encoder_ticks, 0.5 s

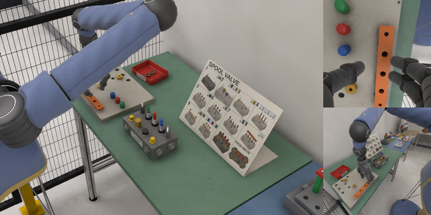R joints 110 6 -108 116 -68 11 26, 564 135 70, 0 0 -100, -99 12 0, 43, tips 0 -33 177, 15 32 178, -15 32 178. Torso joints 670. Base. Camera -191 -1191 1174, 51 59 -63, 75 -66 0
3298,2122,818,3371,1278,2168,2341,43,0,-33,177,15,32,178,-15,32,178,670,0,0,2048

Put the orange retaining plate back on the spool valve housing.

3289,2079,826,3349,1282,2165,2364,43,0,-33,177,15,32,178,-15,32,178,669,0,0,2048
